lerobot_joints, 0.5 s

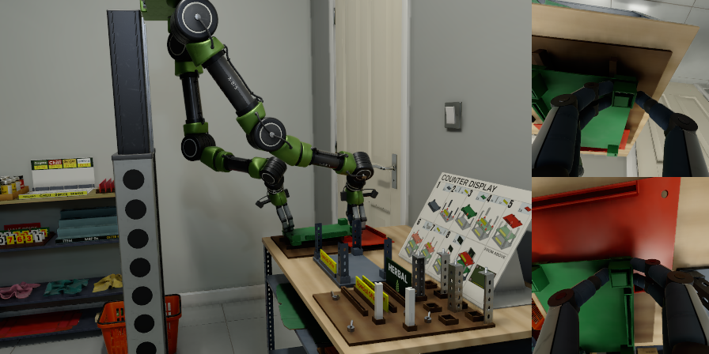R joints -7 26 50 41 -73 84, 609 -84 64, 4 0 -100, 1 -100 0, 24, tips 0 -20 145, 12 21 147, -12 21 146. L joints -45 -2 86 -37 -103 -41, 393 38 59, 26 0 -96, -2 100 -1, 27, tips 0 27 146, 12 -17 146, -12 -18 147. Torso joints 787. Base. Camera 16 -1549 474, 19 97 -14, 98 -19 -3
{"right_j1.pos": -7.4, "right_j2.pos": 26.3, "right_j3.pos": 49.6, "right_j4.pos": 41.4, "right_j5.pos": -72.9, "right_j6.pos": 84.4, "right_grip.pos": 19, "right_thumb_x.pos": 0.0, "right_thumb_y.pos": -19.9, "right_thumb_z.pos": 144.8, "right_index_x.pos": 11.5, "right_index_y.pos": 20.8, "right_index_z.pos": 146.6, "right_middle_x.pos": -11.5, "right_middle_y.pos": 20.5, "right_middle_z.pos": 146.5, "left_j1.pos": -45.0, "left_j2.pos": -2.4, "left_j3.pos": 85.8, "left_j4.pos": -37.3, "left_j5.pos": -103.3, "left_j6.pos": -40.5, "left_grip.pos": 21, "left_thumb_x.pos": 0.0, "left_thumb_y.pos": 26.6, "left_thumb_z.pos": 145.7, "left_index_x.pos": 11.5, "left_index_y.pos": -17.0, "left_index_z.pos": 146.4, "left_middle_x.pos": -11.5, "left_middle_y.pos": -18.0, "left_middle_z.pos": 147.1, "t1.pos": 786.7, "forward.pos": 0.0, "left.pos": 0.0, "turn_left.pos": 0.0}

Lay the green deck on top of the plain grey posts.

{"right_j1.pos": -7.5, "right_j2.pos": 25.8, "right_j3.pos": 51.2, "right_j4.pos": 41.1, "right_j5.pos": -73.7, "right_j6.pos": 85.2, "right_grip.pos": 7, "right_thumb_x.pos": 0.0, "right_thumb_y.pos": -0.5, "right_thumb_z.pos": 136.2, "right_index_x.pos": 11.5, "right_index_y.pos": 3.4, "right_index_z.pos": 140.2, "right_middle_x.pos": -11.5, "right_middle_y.pos": 4.0, "right_middle_z.pos": 140.8, "left_j1.pos": -45.2, "left_j2.pos": -2.6, "left_j3.pos": 86.7, "left_j4.pos": -37.4, "left_j5.pos": -104.0, "left_j6.pos": -40.8, "left_grip.pos": 7, "left_thumb_x.pos": 0.0, "left_thumb_y.pos": 3.9, "left_thumb_z.pos": 137.3, "left_index_x.pos": 11.5, "left_index_y.pos": -0.5, "left_index_z.pos": 140.5, "left_middle_x.pos": -11.5, "left_middle_y.pos": -0.2, "left_middle_z.pos": 140.6, "t1.pos": 786.7, "forward.pos": 0.1, "left.pos": 0.0, "turn_left.pos": 0.0}
